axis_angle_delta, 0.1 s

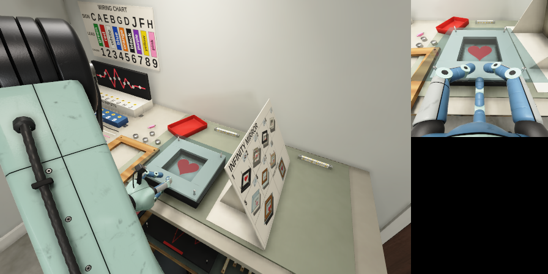R 415 70 940, 79 -49 -36, -61 -64 -46, 23, tips 0 -18 146, 15 9 146, -20 12 148. Base. Camera -11 -26 1445, 79 -7 -61, -7 -100 3

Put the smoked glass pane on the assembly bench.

position: 0.1 0.0 2.1; rotation: -0.53 -0.85 0.00 4.9; gripper: 0.7; index: 0.0 0.0 0.0; middle: 0.7 -0.5 -0.2
base: 0.0 0.0 0.0
